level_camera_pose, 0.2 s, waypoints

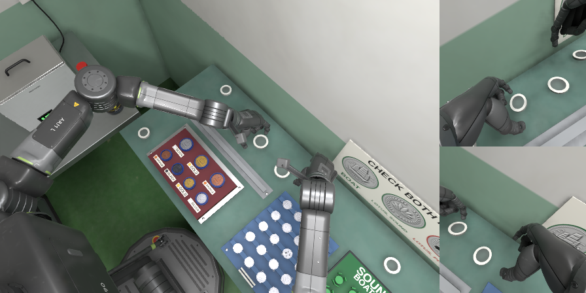R 177 829 268, -18 97 16, 65 0 76, 48, tips 15 4 124, 15 90 124, 6 43 74, -10 40 66, -21 39 59. L 39 872 399, 12 97 -20, -83 -1 -55, 47, tips 15 -4 124, 15 -90 124, 6 -44 74, -10 -40 66, -21 -39 59. Base. Camera 911, -8 92 39, 100 9 0
R544707317482597516565500576048t500500500i500500500m500500500r500500500l500500500 L510718350512597480417499445047t500500500i500500500m500500500r500500500l500500500 B500500500

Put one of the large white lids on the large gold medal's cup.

Rm500500499 L515722351514597480417500444048i500500501
